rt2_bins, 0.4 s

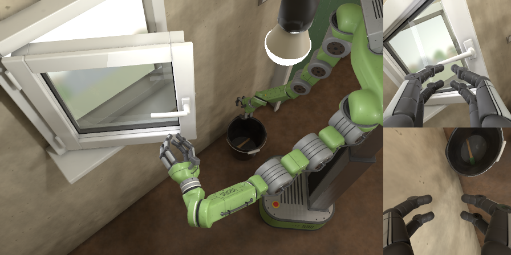R 409 -345 608, 37 -24 -90, -37 85 -38, 50, tips 18 -33 133, 18 33 133, -18 33 133, -18 -33 133. L 686 351 1495, 44 -90 0, -80 -39 -46, 12, tips 18 14 147, 18 -14 147, -18 -14 147, -18 14 147. Camera 545 872 2526, 7 -48 -87, -100 -9 -3

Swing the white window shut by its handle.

0 128 128 128 128 128 128 152 128 128 128 128 128 128 128 128 128 128 128 128 138 111 128 128 128 128 230 128 128 128 128 128 128 128 128 128 128 128 128
